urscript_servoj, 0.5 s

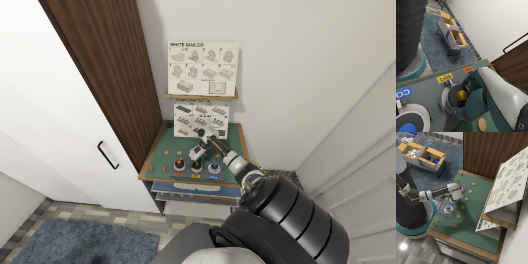R joints 13 37 79 73 -90 -82, 406 -379 52, 0 0 -100, 22 97 0, 35, tips 15 12 124, 15 79 125, 6 44 72, -10 40 64, -22 39 58. Torso joints 444. Base. Head -43 42. Camera 53 -63 754, 54 -50 -67, -68 -73 0
servoj([0.2310, 0.6447, 1.3842, 1.2680, -1.5670, -1.4333])
rq_move(162)
set_thumb([0.015, 0.012, 0.124])
set_index([0.015, 0.079, 0.125])
set_middle([0.006, 0.044, 0.072])
set_ring([-0.010, 0.040, 0.064])
set_little([-0.022, 0.039, 0.058])
set_torso([0.444])
set_base([0.000, 0.000, 0.0000])
set_head([-0.7487, 0.7316])

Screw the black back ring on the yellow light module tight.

servoj([0.0757, 0.7061, 1.5477, 1.2669, -1.2998, -1.0806])
rq_move(202)
set_thumb([0.017, 0.040, 0.119])
set_index([0.018, 0.052, 0.120])
set_middle([0.006, 0.044, 0.066])
set_ring([-0.010, 0.040, 0.059])
set_little([-0.021, 0.040, 0.054])
set_base([0.000, 0.000, -0.0001])
